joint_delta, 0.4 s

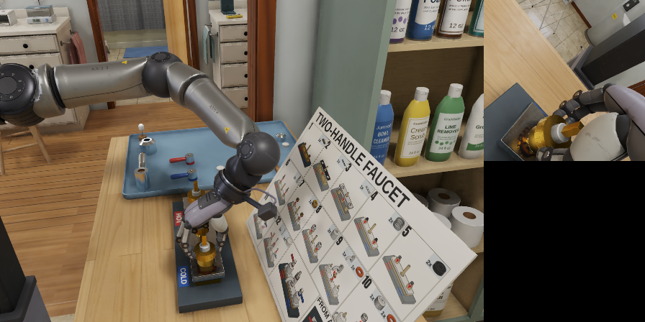R joints 138 82 -123 75 47 -94 117, -196 -479 960, 0 0 -100, 3 100 0, 31, tips 13 17 104, 21 61 105, 5 61 105, -9 36 47. Torso joints 801. Base. Camera -715 -450 1438, 85 -16 -50, -19 -98 -1

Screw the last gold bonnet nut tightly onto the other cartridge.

R499500499501502499503511t500493500i500508500m500508500r500500502 B500500500
